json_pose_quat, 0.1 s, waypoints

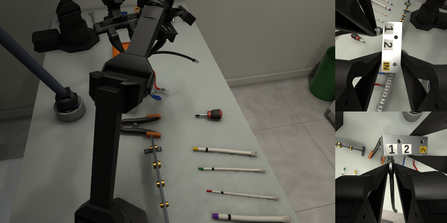R 282 -76 247, -32 -5 -95, -17 98 1, 10. L 235 -38 233, 11 -69 -71, -98 -17 1, 30. Camera 151 -651 672, 20 62 -76, 95 -32 0
{"right": {"position": [0.282, -0.076, 0.247], "rotation": [0.165, 0.086, -0.982, 0.011], "gripper": 0.010}, "left": {"position": [0.235, -0.038, 0.233], "rotation": [0.248, 0.710, -0.593, 0.288], "gripper": 0.030}}

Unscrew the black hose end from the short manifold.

{"right": {"position": [0.281, -0.076, 0.247], "rotation": [0.165, 0.086, -0.983, 0.011], "gripper": 0.006}, "left": {"position": [0.235, -0.038, 0.232], "rotation": [0.249, 0.711, -0.591, 0.287], "gripper": 0.026}}
